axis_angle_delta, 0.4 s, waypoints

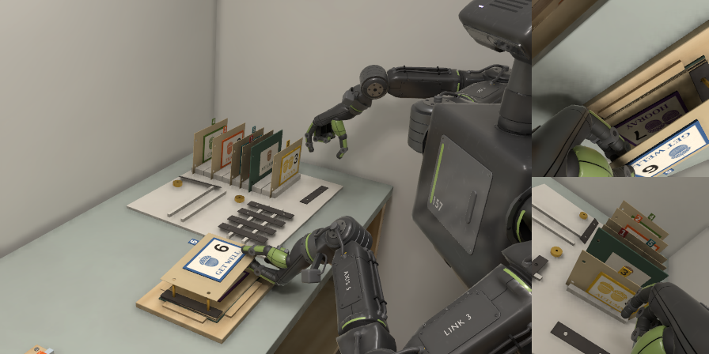R 154 -543 985, 0 8 -100, 74 -67 -6, 44, tips 15 7 121, 15 87 122, 6 43 74, -10 40 66, -22 39 60. L 407 -175 923, 79 -61 2, 6 11 99, 0, tips 15 -38 125, 25 -52 126, 7 -53 126, -10 -43 57, -22 -41 52. Base. Camera 567 738 1528, -18 -89 -42, -98 17 7

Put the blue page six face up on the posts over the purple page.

right position: 0.0 0.0 0.0; rotation: 0.75 -0.53 0.40 0.1; gripper: 4.3; thumb: -0.1 0.0 -0.1; index: 0.0 0.0 -0.1; middle: 0.1 0.0 0.0; ring: 0.0 0.0 0.1; little: 0.1 0.0 0.0
left position: 0.0 0.1 -0.6; rotation: -0.98 0.20 0.01 0.9; thumb: 0.2 -0.9 -0.3; index: -0.1 0.5 -0.2; middle: 0.0 0.3 -0.1; little: 0.1 0.1 -0.1
base: 0.0 0.0 0.0
